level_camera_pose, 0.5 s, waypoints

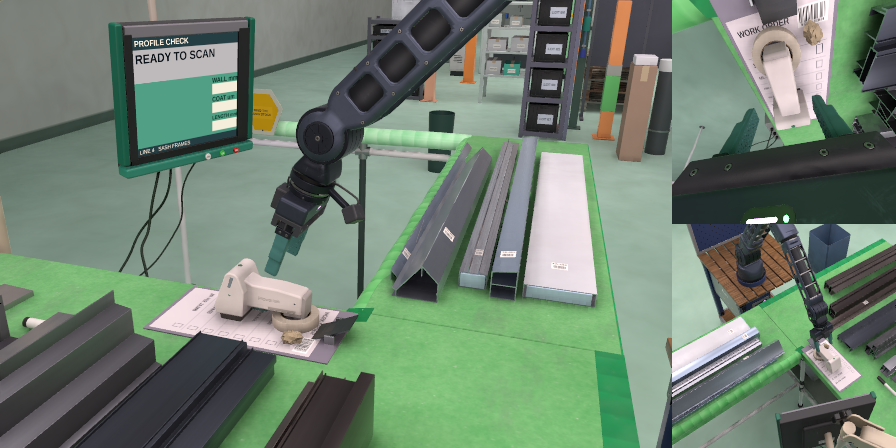R -83 407 915, -34 93 12, -33 0 -94, 72. Camera 526, 0 36 93, 100 0 0
R479602479466593512467500406072

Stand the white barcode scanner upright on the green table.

R472620480466593512468500405072
